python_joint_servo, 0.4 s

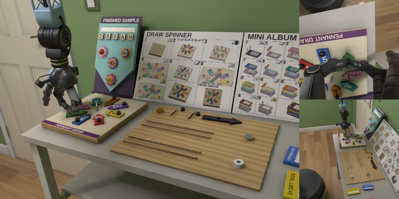R joints -4 71 4 102 1 5 -65, 650 86 51, 3 6 -100, 37 93 7, 8, tips 0 -18 158, 30 111 167, 0 13 160, -30 115 165. Torso joints 816. Camera -135 -589 495, 84 36 -40, 36 -93 -8
arm.servo_j([-0.062, 1.238, 0.063, 1.783, 0.012, 0.083, -1.126])
arm.gripper.move(0.008)
arm.move_thumb(0.000, -0.018, 0.158)
arm.move_index(0.030, 0.111, 0.167)
arm.move_middle(0.000, 0.013, 0.160)
arm.move_ring(-0.030, 0.115, 0.165)
torso.move(0.816)

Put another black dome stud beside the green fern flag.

arm.servo_j([-0.063, 1.254, 0.063, 1.770, 0.010, 0.079, -1.125])
arm.gripper.move(0.000)
arm.move_thumb(0.000, -0.017, 0.157)
arm.move_index(0.030, 0.110, 0.167)
arm.move_middle(0.000, 0.010, 0.159)
arm.move_ring(-0.030, 0.117, 0.163)
